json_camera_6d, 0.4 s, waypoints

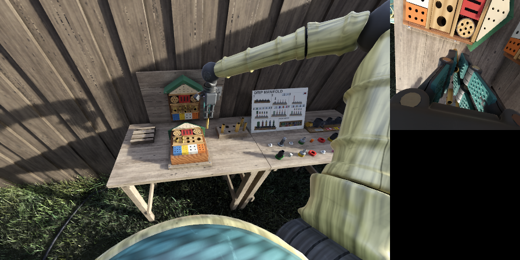R 74 -88 747, 1 73 68, -12 -67 73, 7. Base. Camera 669, 0 -74 -67
{"arm": {"position": [0.074, -0.088, 0.747], "rotation": [-0.993, 0.085, -0.081, -0.118, -0.673, 0.730], "gripper": 0.007}, "base": [0.000, 0.000, 0.000]}

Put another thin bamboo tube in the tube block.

{"arm": {"position": [-0.003, -0.051, 0.720], "rotation": [-0.992, 0.093, -0.088, -0.128, -0.668, 0.734], "gripper": 0.000}, "base": [0.000, 0.000, 0.000]}
